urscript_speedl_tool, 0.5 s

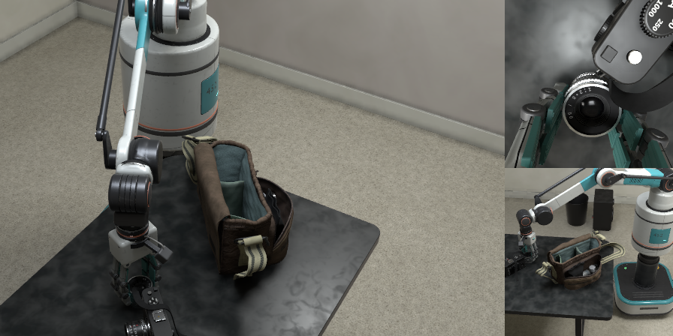R -186 1167 1067, 0 100 0, -77 0 -64, 55. Camera 1204, 3 62 78, 100 -5 0

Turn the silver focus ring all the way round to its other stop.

speedl(in_tool([-0.079, -0.010, -0.009, 0.00, 0.00, 0.00]), a=5)
rq_move(170)
